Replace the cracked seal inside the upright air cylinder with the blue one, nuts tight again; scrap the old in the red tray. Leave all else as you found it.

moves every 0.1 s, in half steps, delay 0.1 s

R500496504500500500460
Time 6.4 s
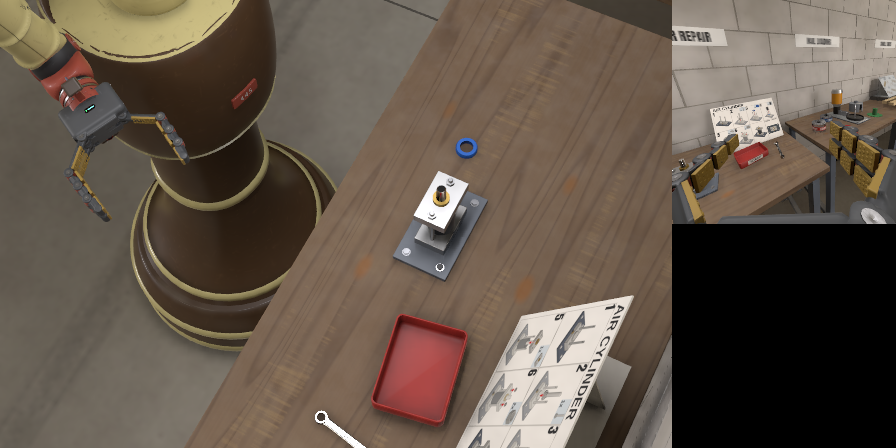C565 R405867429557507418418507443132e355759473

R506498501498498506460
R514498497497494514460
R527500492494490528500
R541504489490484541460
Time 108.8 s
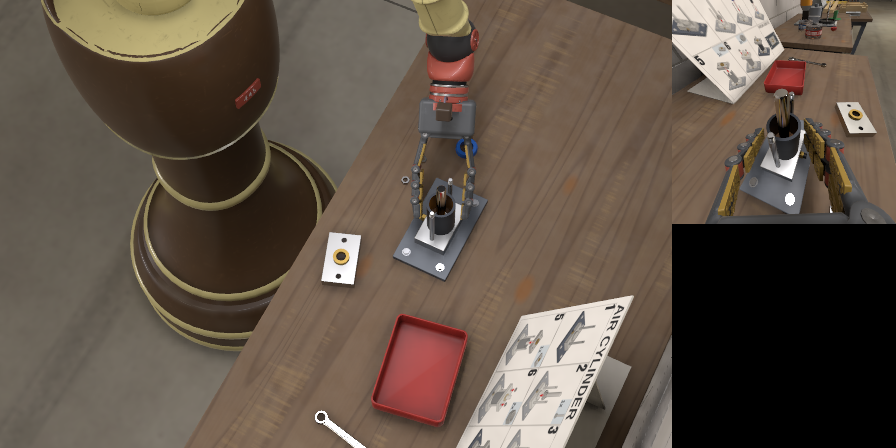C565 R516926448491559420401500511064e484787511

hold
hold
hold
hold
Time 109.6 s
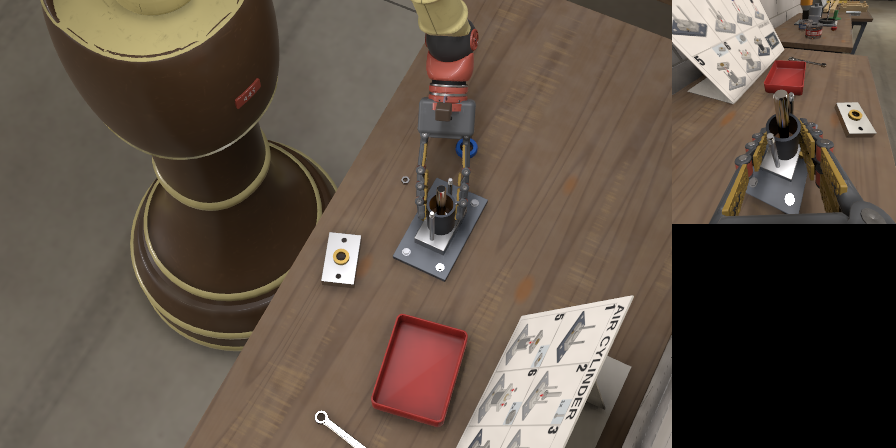C565 R516926448491559420401500511047e484787511

hold
hold
hold
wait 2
R496478500
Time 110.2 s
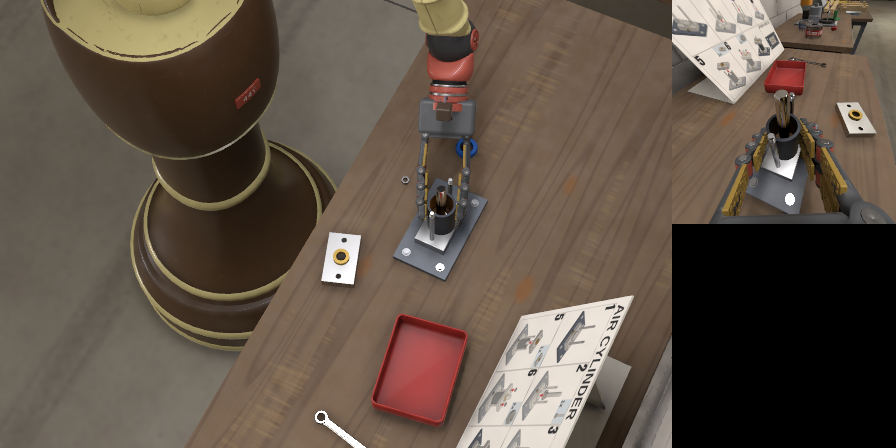C565 R516926448491559420401500511047e484787511

R496456500
R496436500
R496426500
R498420500
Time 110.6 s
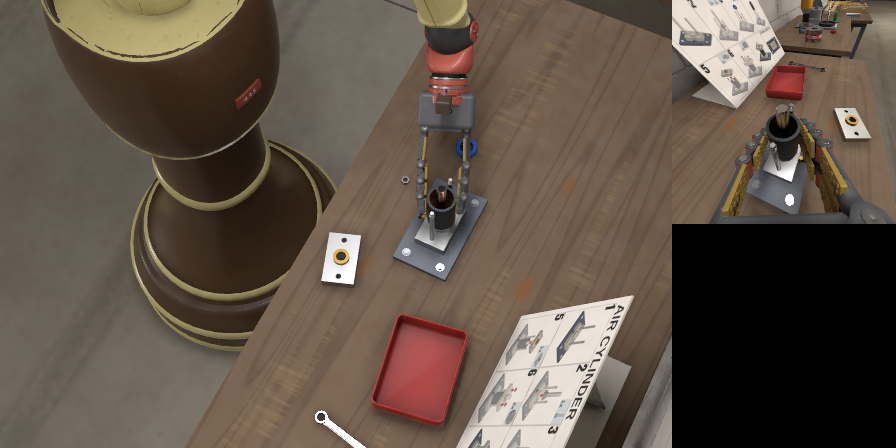C565 R516919448492559420401500510047e481780512

R498418500
R496420500
R496422498
R496428500
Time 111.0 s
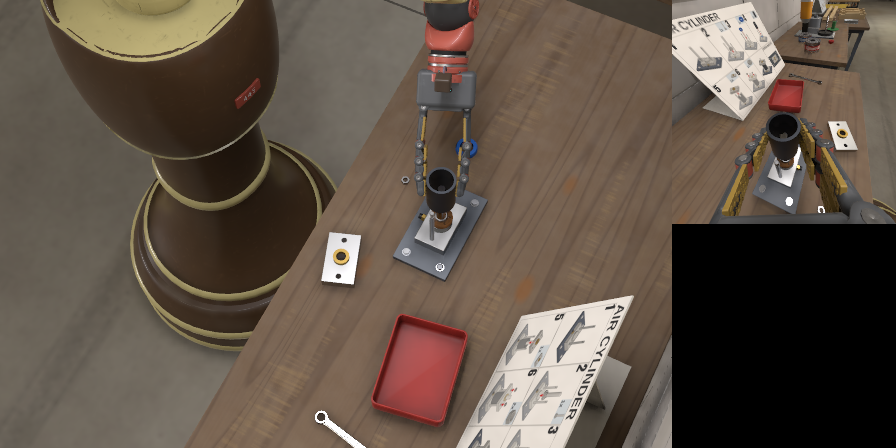C565 R516903449492560420401500510047e475767513

R492436501
R477448506500494500500
R459464511500486500500
R436488519500480500500
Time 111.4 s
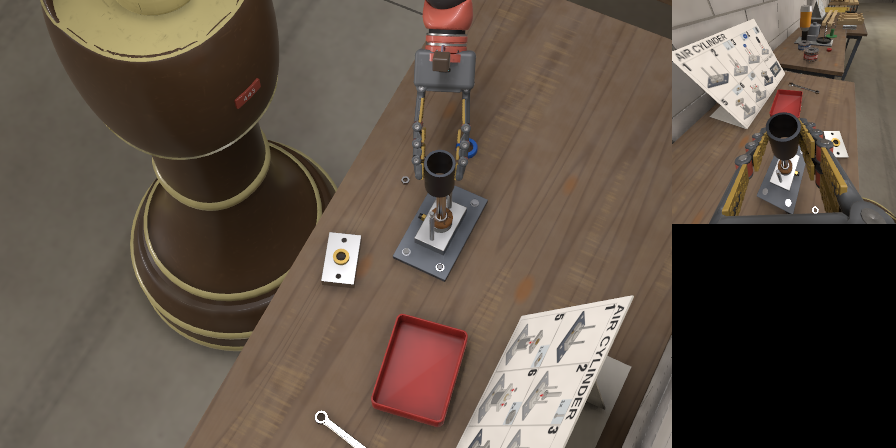C565 R514890449493560420400500509047e468757515

R424512524500476500500
R419544527500472500500
R422570526500472500500
R434594523500478500500
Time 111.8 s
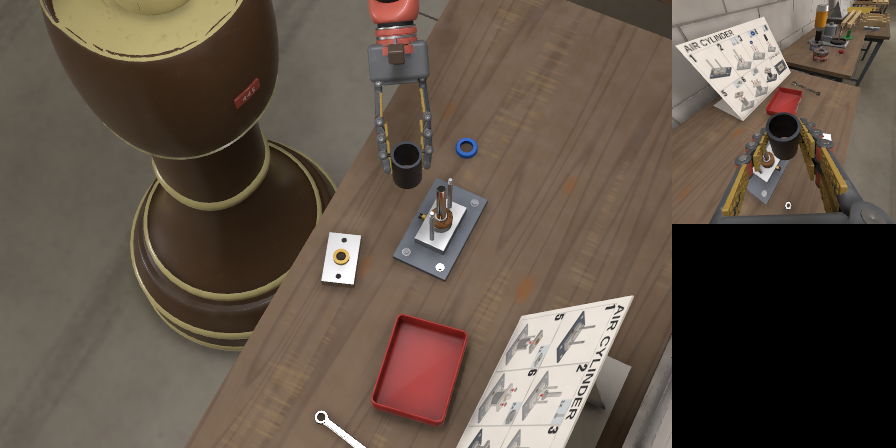C565 R500892453507560420400501492047e457753516

R448610518500484500500
R465620513500488500500
R475616508500490500500
R486598505
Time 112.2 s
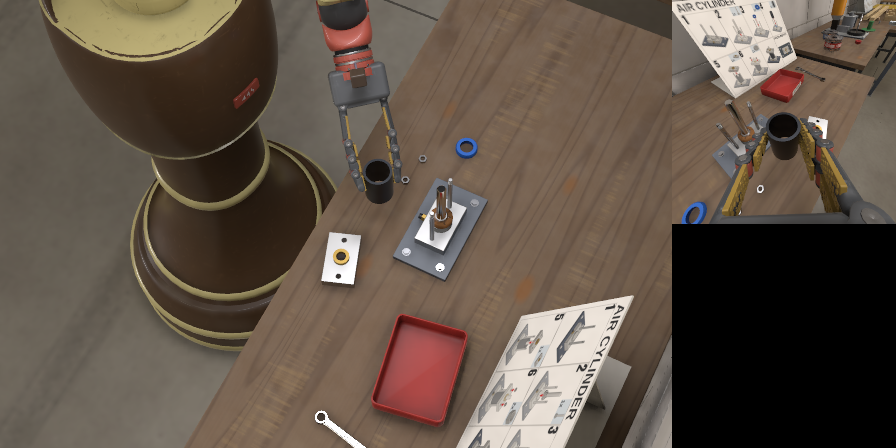C565 R489914457517559421402500479047e462770515

R492574503
R496548502
R496528502
hold
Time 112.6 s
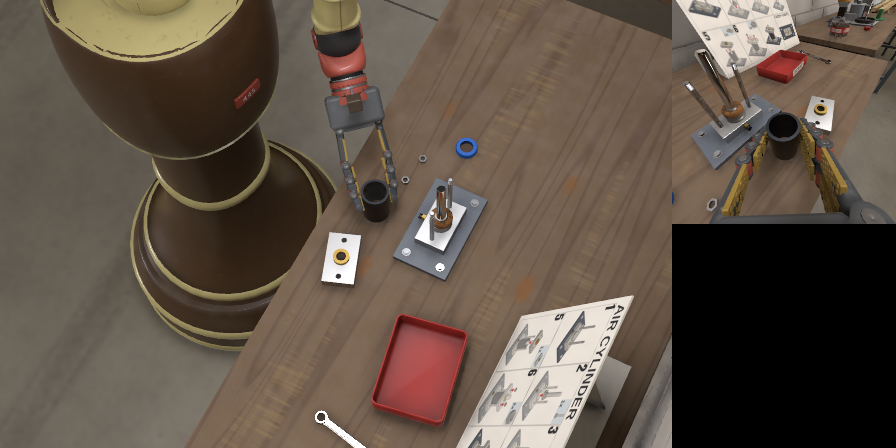C565 R488932458519559421403500477047e467787513

R496500500
hold
hold
R498498500
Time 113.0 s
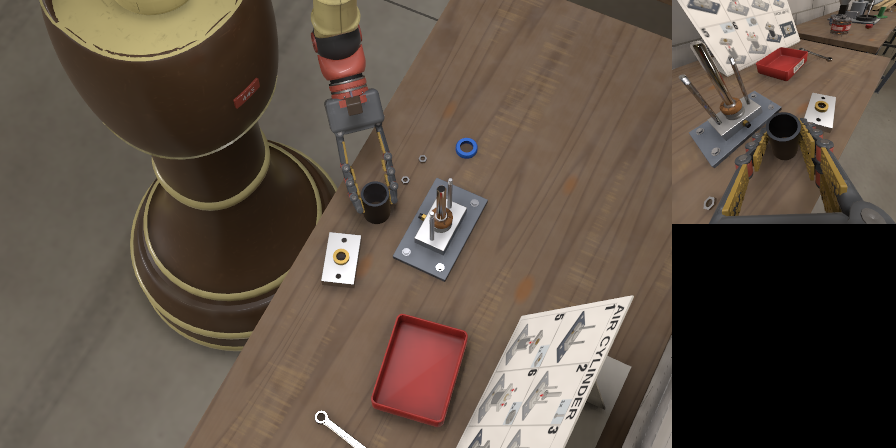C565 R488933458519559421403500477047e468788513

hold
hold
hold
R498498500500500500517
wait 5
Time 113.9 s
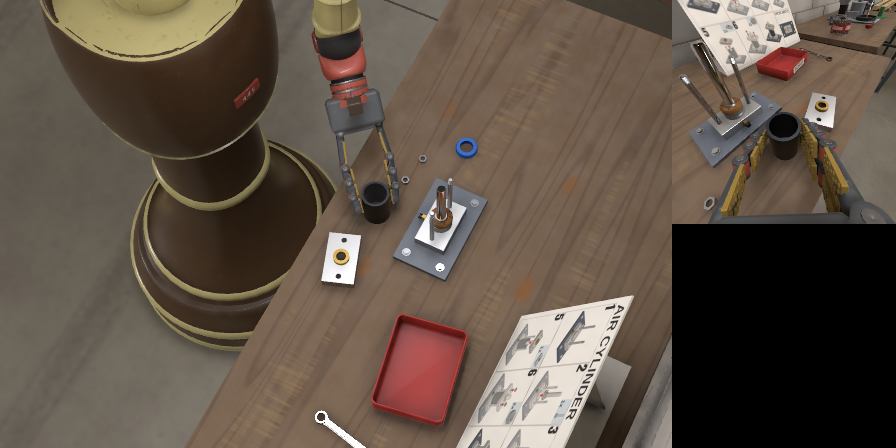C565 R488933458519559421403500477056e468788513

hold
hold
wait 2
R496478498
R496458498
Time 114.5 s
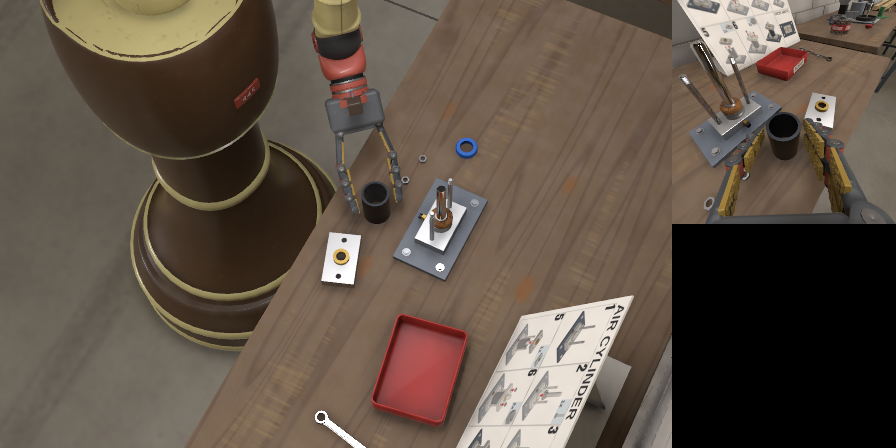C565 R488933458519559421403500477064e468787513

R498438500
R498426500502500500488
R502412496506502499500
R509402493512508495500
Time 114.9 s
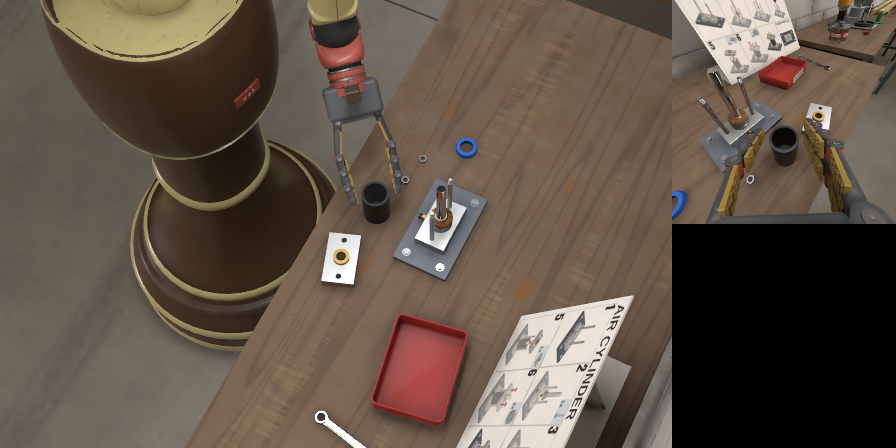C565 R488922458519559422403500476064e463777514

R525400486529516490500
R540406479543524488500
R546430476549528490500
R546456480549528492500
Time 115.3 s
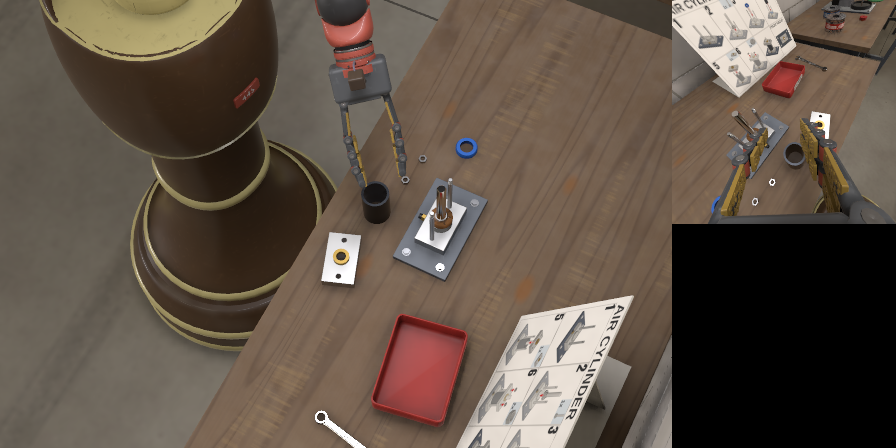C565 R492903456516572433401510487052e451753512

R546470482547528492500
R542476483541526493500
R531486487534522497500
R525494488530520499500
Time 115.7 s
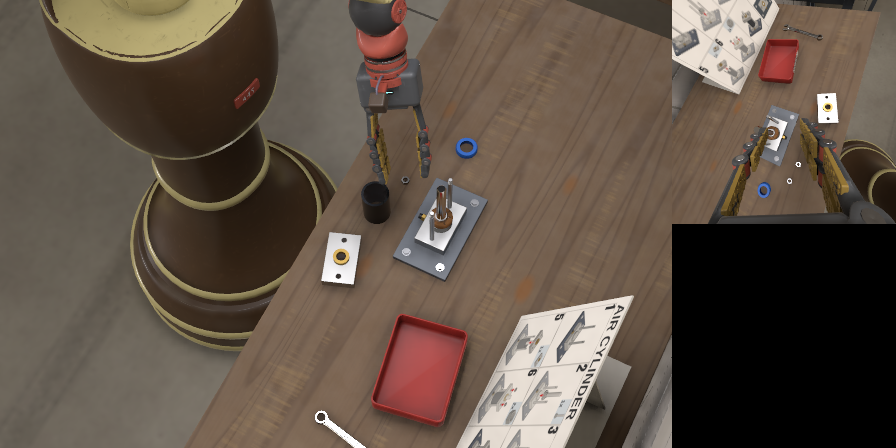C565 R502895452510590457402516510052e452740503

R525496488528520498500
R525498488526520500500
R525500488528520500500
R529508488532524501500
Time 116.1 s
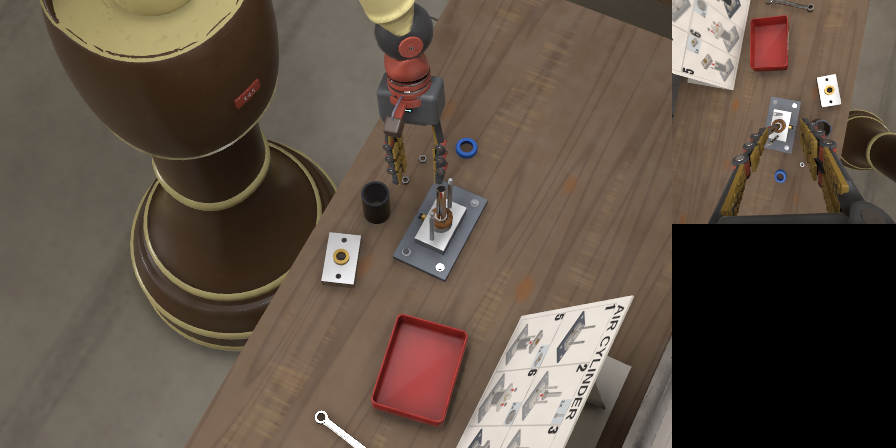C565 R508895449505597475405512528052e459736493

R535516485536528503500
R531532489530522503500
R521544494520514502500
R504558498
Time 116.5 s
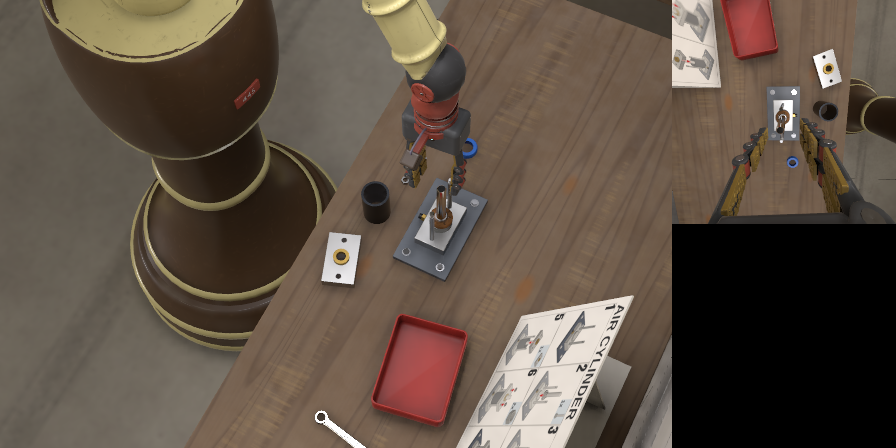C565 R516900447500600498411501546052e466745482

R498566502
R496572502
R496572502
R498570500
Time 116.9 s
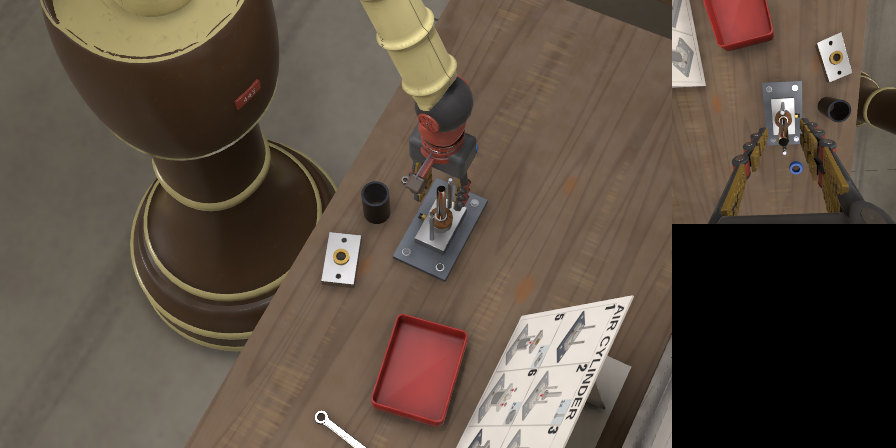C565 R516912447500600500412500548052e471752478

R500564498
R498550500
R496532502500500498483
R496514502
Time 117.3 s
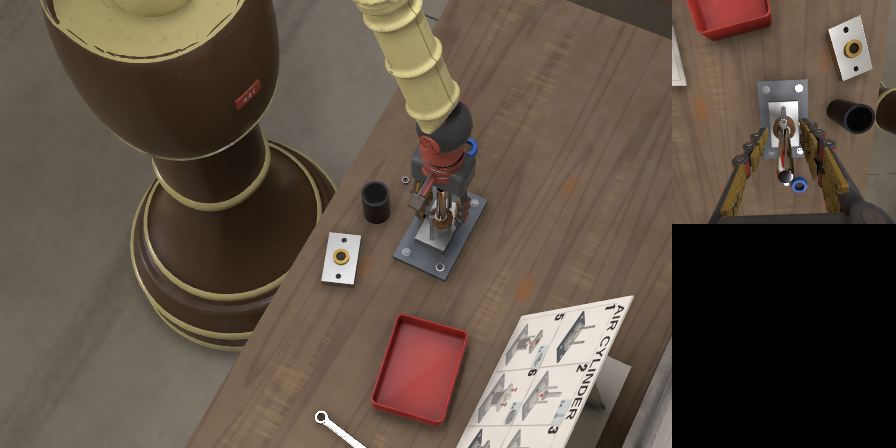C565 R516926446500600500412500548052e477763474

hold
hold
hold
hold
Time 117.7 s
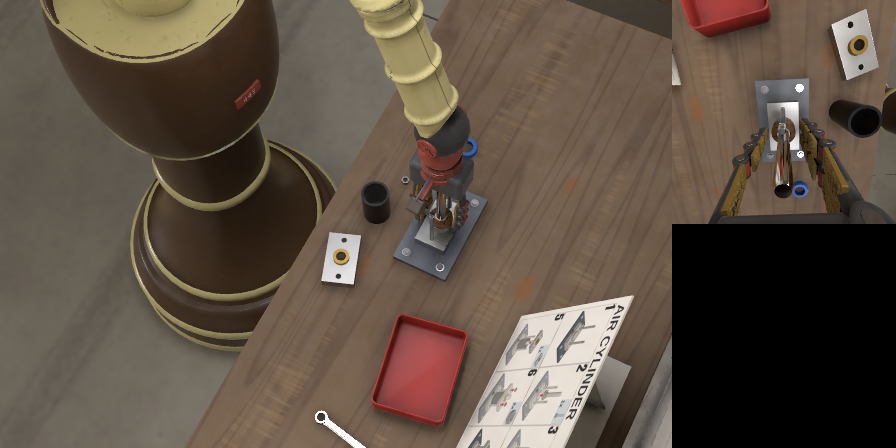C565 R516928447500600500412500548049e477764473

hold
hold
hold
hold
R496478500
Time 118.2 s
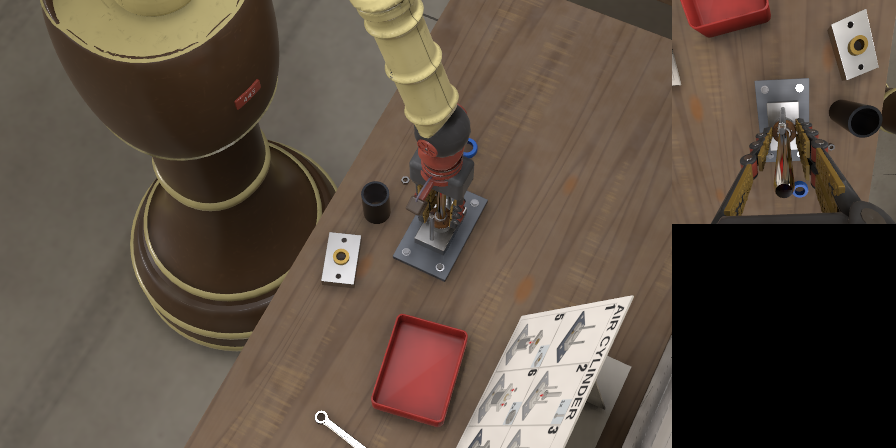C565 R516928447500600500412500548038e478764473

R496458500
R498436500
R496426502
R498418500
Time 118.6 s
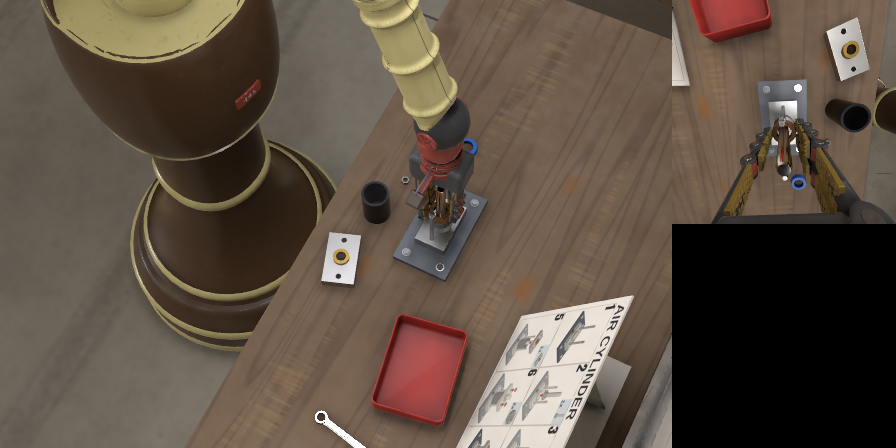C565 R516921447501600500412500548038e475759475

R496420500
R498422498
R498424498
R497430492
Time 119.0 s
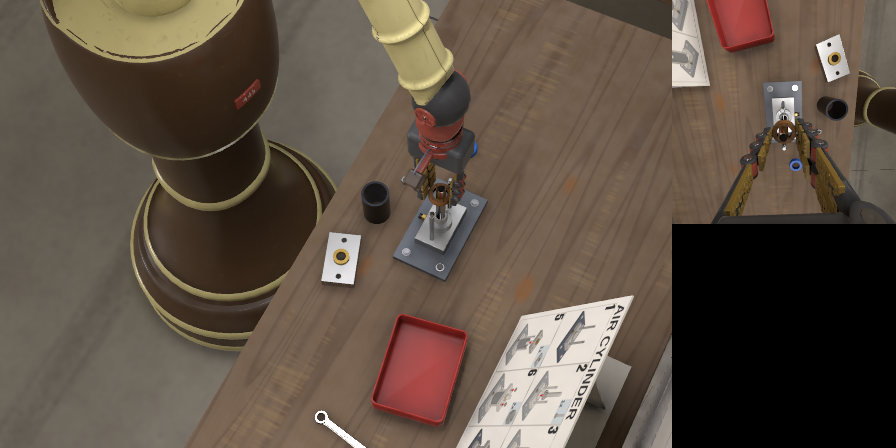C565 R516905447501600500412501548038e468748480

R492438481500498502500
R488448453500496500500
R484458422500494500500
R479476396502492500500
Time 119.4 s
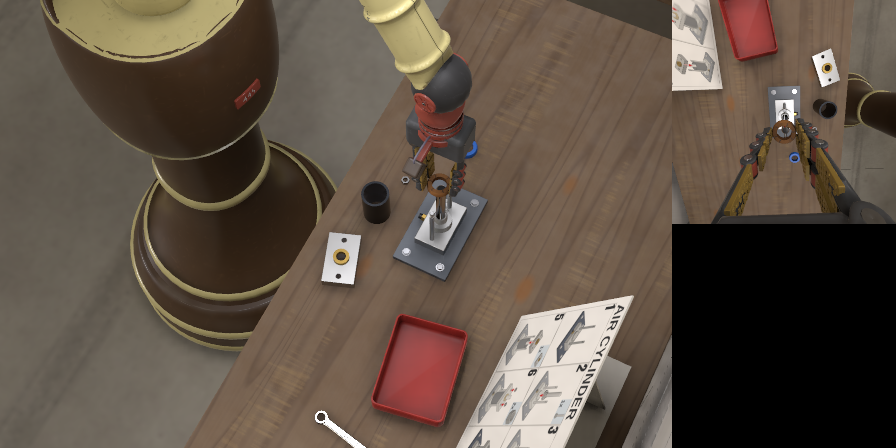C565 R515892442501600500411501546038e461741482

R476492380500490500500
R474510375500488500500
R474526377498488502500
R476546386498490500500
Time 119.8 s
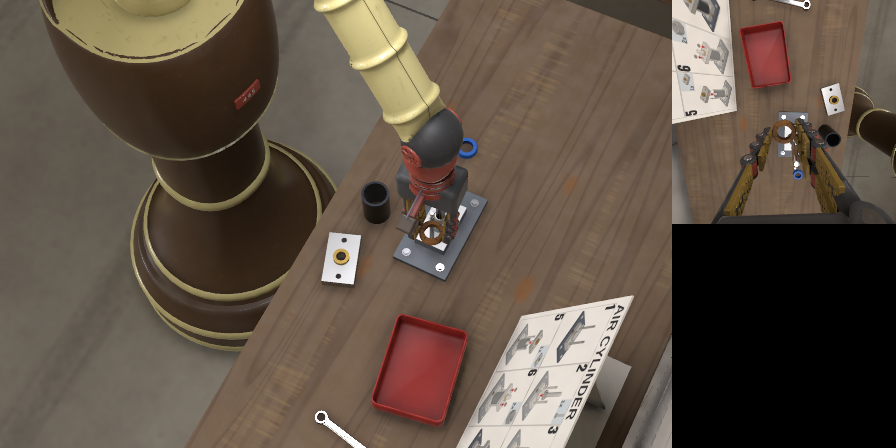C565 R511890418501600501408500540038e458746470

R479562396498490500500
R481582410498492500500
R484596424496494500500
R488604447496496500500
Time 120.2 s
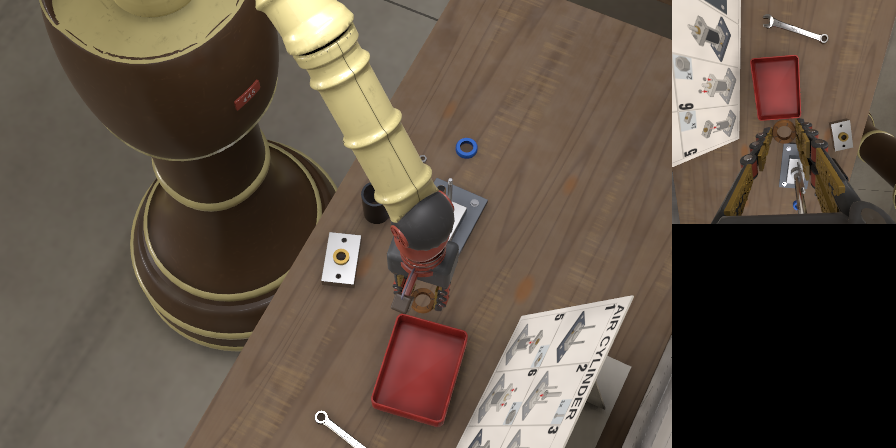C565 R507903396500600502406500533038e459761455

R495600467496496500500
R497582486
R498556498
R500526504498500498500
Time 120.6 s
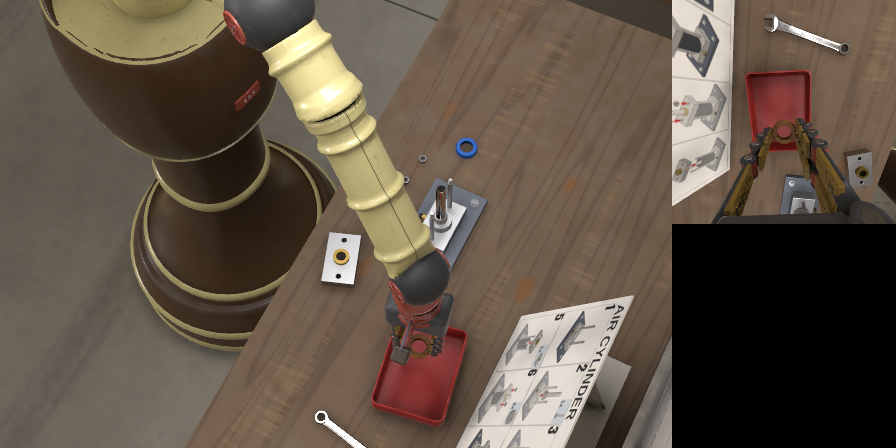C565 R506924387500600501405499531038e461778446

hold
R500498504
hold
hold
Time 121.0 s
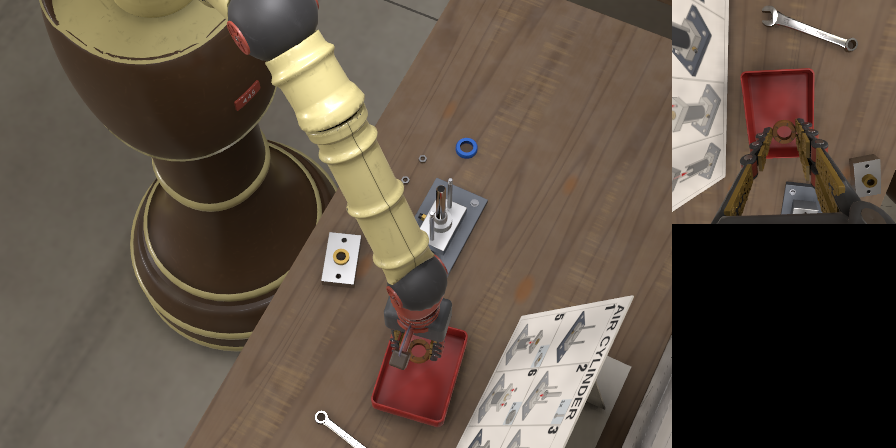C565 R506928387500600500405500531038e462781445

hold
R502496504
R502496504
hold
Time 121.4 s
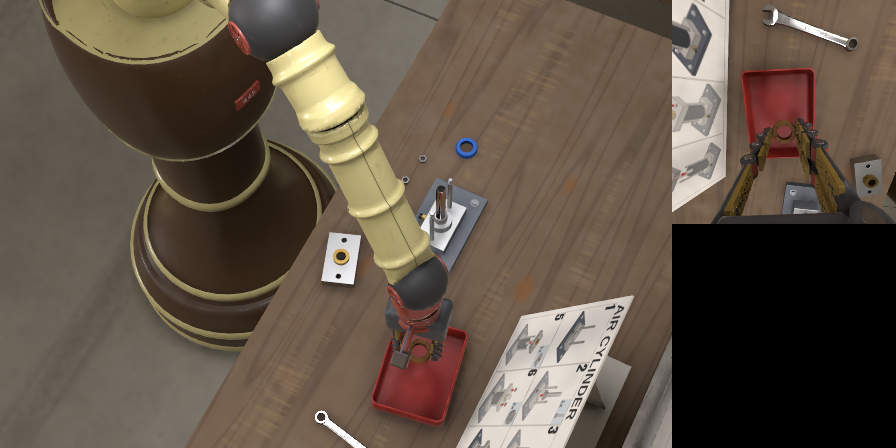C565 R506928387500600500405500531038e462781445

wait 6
R498496504
hold
hold
hold
R500512502
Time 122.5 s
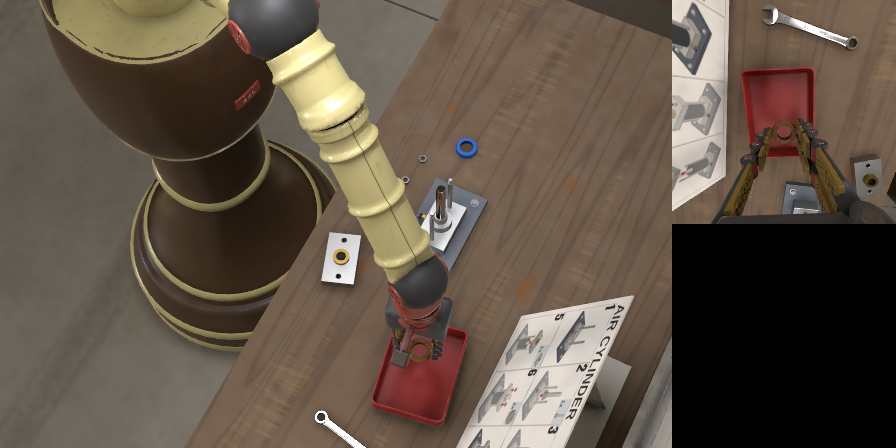C565 R506928387500600500405500531038e462781445

R500528502
R498542504
R500540500
R498532502
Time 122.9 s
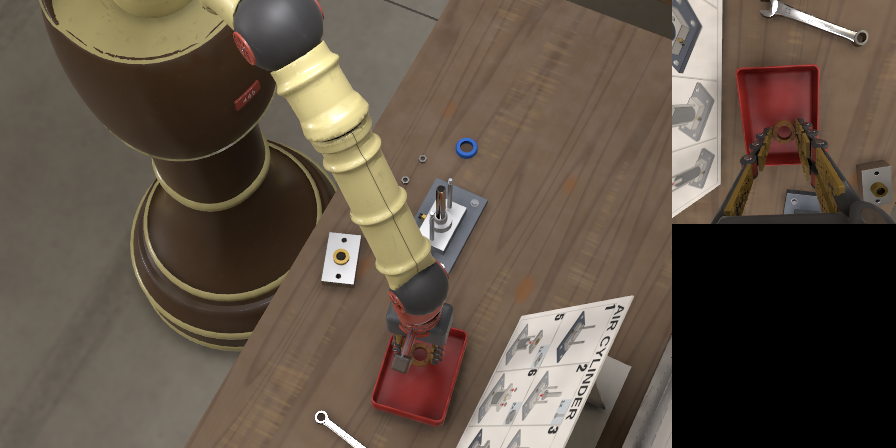C565 R506935387500600501405500531038e463785444

R500518502
R500506504
hold
hold
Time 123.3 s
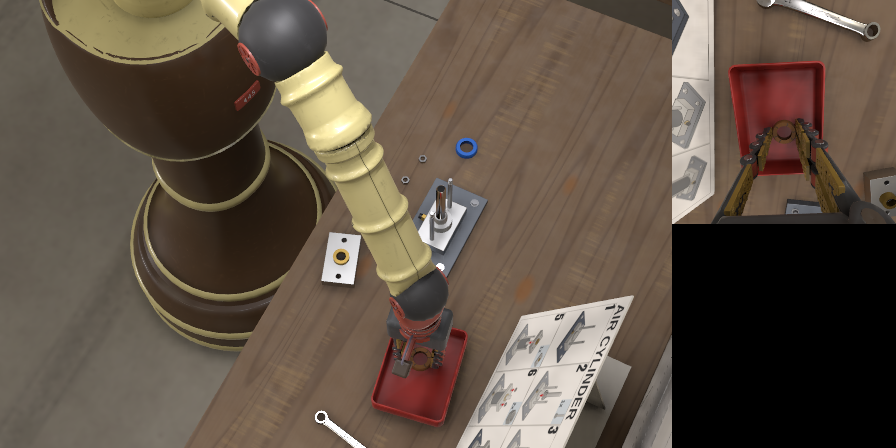C565 R506939387500600500405500531038e464789443

R498498502
hold
hold
R498498502498500500514
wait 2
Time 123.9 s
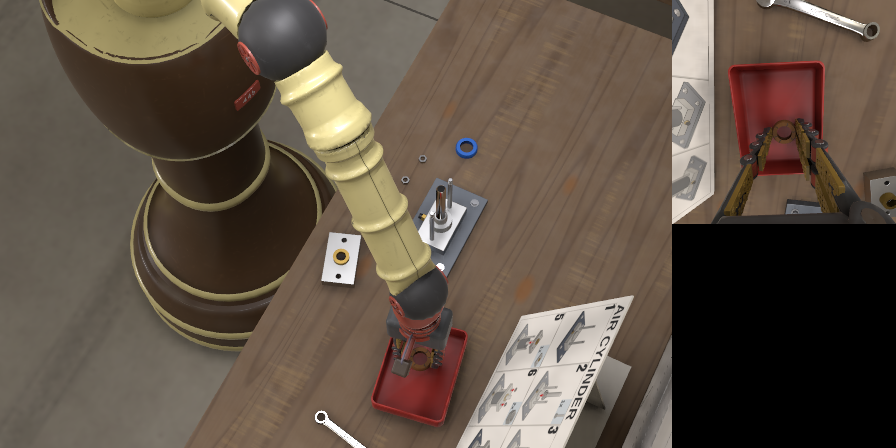C565 R506939387500600500405500531038e464789443

hold
hold
hold
hold
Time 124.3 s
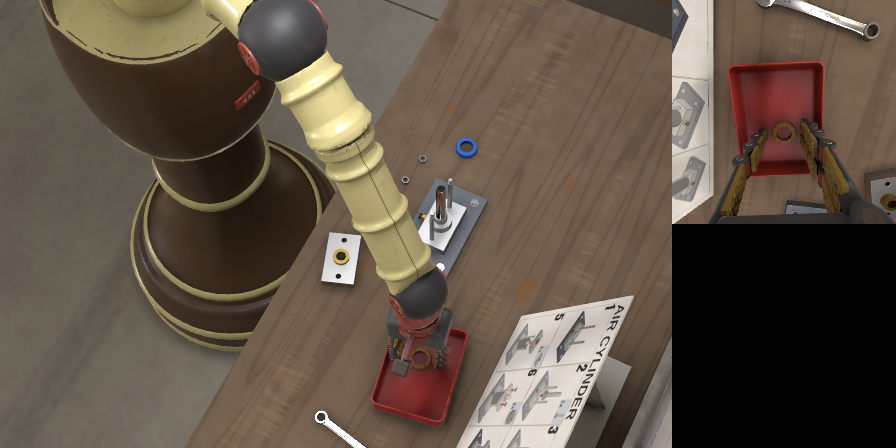C565 R506939387500600500405500531052e464789443

hold
R500496502
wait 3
R498478502
R498456502
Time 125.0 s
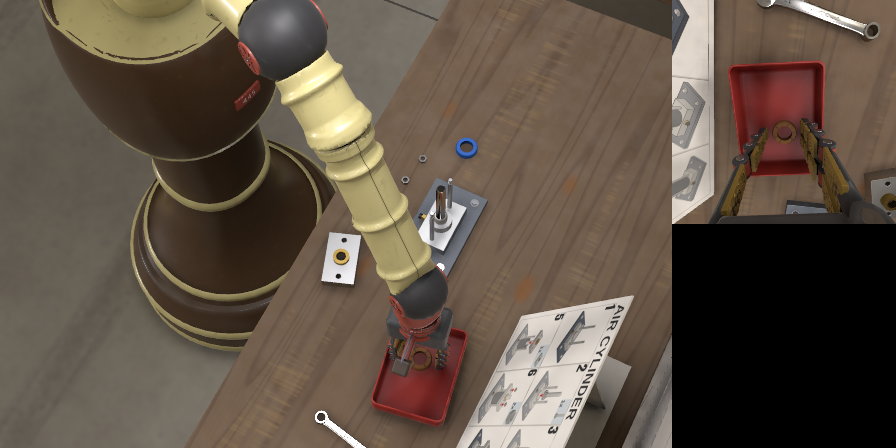C565 R506938388500600500405500531052e464788443

R500432502
R499420510
R504402522
R509392541
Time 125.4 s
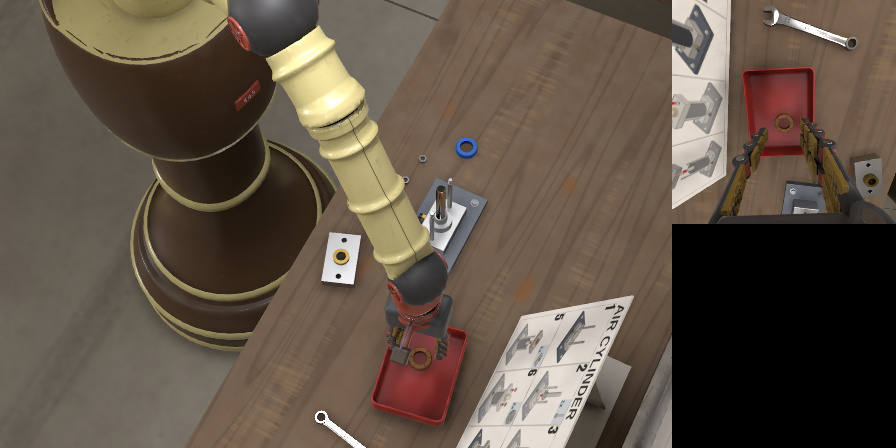C565 R506925388501600499405501531052e462780446

R515394561502502500500
R517406582502504502500
R522422600502506502500
R525436608502506500500
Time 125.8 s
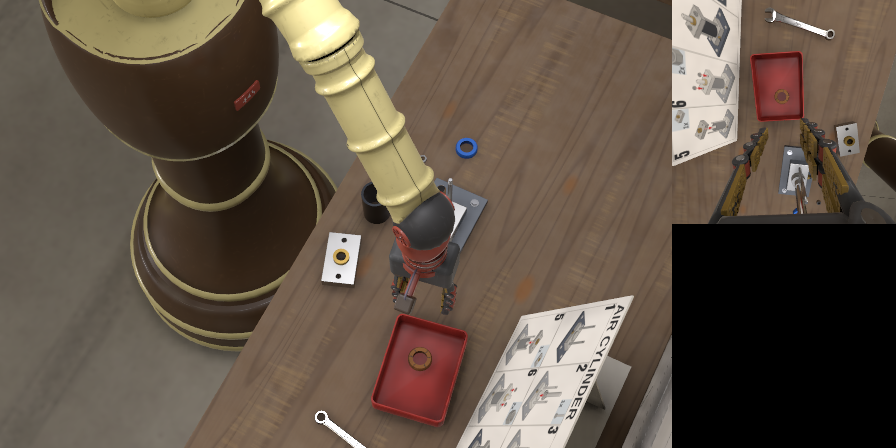C565 R509905402501600499406501533052e460761457

R526452615502506500500
R528464619502506500500
R528478623502506502500
R528486625502506500500
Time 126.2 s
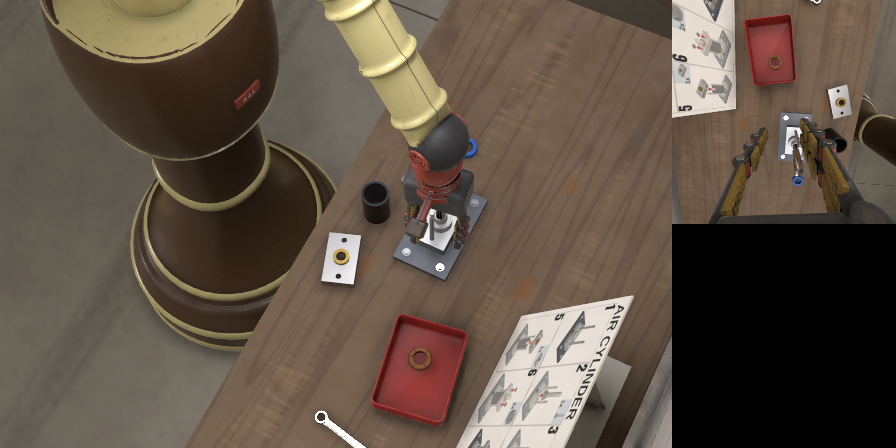C565 R515895426501600499407501537052e461749472

R528498625502506500500
R526508623502506500500
R526520621502506500500
R526532619502506500500
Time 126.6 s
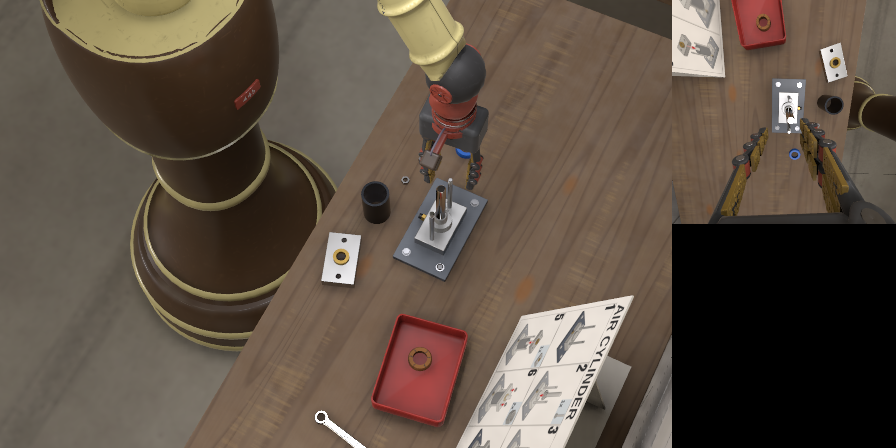C565 R521896451500600499409501541052e465744485

R524546614502506498500
R523558606502506498500
R518574596
R517586584502504498500
